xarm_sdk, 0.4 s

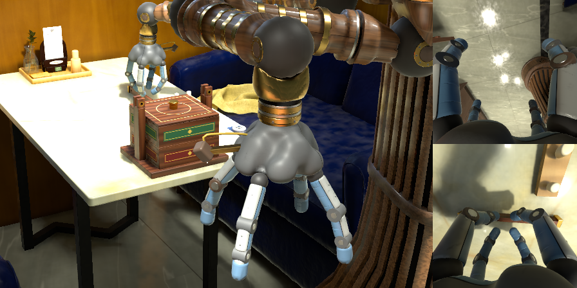R 502 -942 54, 4 -13 -99, 43 90 -10, 40, tips 0 -30 179, 30 0 179, 0 30 179, -30 0 179. L 489 642 359, 0 0 -100, 77 -64 -1, 195, tips 0 110 179, 110 0 179, 0 -110 179, -110 0 179. Base. Camera 769 1532 895, -19 -90 -39, -98 20 2
right.set_servo_cartesian([502.2, -941.9, 53.7, -174.5, 5.4, 154.6])
right.set_gripper_position(173)
right.move_thumb(0.0, -29.7, 178.8)
right.move_index(29.7, -0.2, 179.0)
right.move_middle(-0.2, 29.6, 178.9)
right.move_ring(-29.6, 0.2, 178.9)
left.set_servo_cartesian([489.1, 642.1, 358.7, -179.7, -0.1, 50.0])
left.set_gripper_position(850)
left.move_thumb(0.0, 109.7, 178.9)
left.move_index(109.8, 0.0, 178.8)
left.move_middle(0.0, -109.8, 178.8)
left.move_ring(-109.8, 0.0, 178.8)
base.move(0.0, 0.0, 0.0)

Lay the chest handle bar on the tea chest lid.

right.set_servo_cartesian([504.1, -941.6, 53.8, -174.4, 5.4, 154.7])
right.move_index(29.6, -0.2, 179.0)
right.move_middle(-0.2, 29.5, 178.9)
right.move_ring(-29.5, 0.2, 179.0)
left.set_servo_cartesian([489.2, 642.1, 358.6, -179.7, 0.0, 50.0])
base.move(0.1, 0.0, 0.0)
